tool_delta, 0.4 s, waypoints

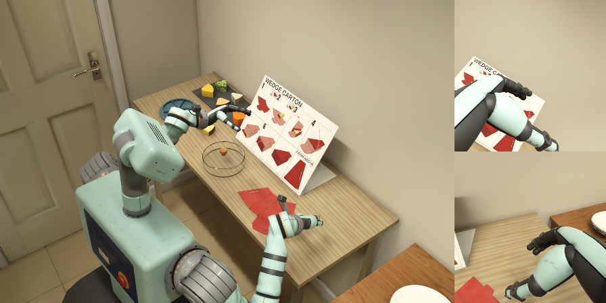R 231 1141 960, -2 67 74, 99 11 -7, 62, tips 13 2 105, 18 76 106, 3 77 105. L 33 871 1134, 91 19 -38, -39 2 -92, 77, tips 13 5 105, 18 -83 106, 3 -87 106. Base. Camera 1249, -1 66 75, 100 2 0

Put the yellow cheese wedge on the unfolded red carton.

R500500500500500500479t500511500i500490500m500489500 L448443455502465504481t500492501i500502500m500503500
